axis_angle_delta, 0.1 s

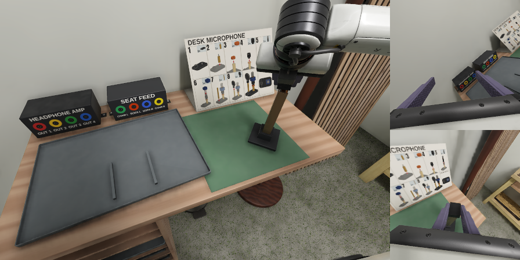R 520 -360 234, 50 -51 -70, -62 -77 12, 33. L 431 389 350, 95 -14 -28, -25 -88 -40, 128. Base. Head -13 46. Camera 148 -18 494, 68 -16 -72, -22 -97 0

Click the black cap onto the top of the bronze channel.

right position: 0.2 -0.3 -0.4; rotation: 0.32 0.64 -0.70 0.1; gripper: 0.0
left position: 0.0 0.0 0.0
base: 0.0 0.0 0.0
head: 0.1 0.0
